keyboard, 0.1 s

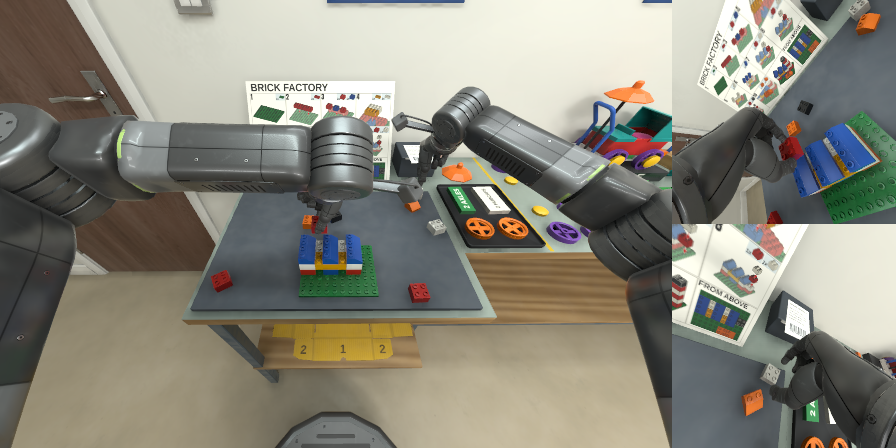R 229 348 518, 0 100 -1, 24 1 97, 24, tips 15 20 124, 15 74 126, 7 44 74, -10 40 66, -21 39 60. L -33 316 317, -27 96 0, 0 0 -100, 15, tips 15 -26 124, 15 -67 125, 7 -44 64, -10 -41 57, -22 -41 51. Base. Head 0 34. Camera 437, 0 72 70, 100 0 0

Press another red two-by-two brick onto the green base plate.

R> d2 f3 w2 x1 L> d25 f6 s6 x14
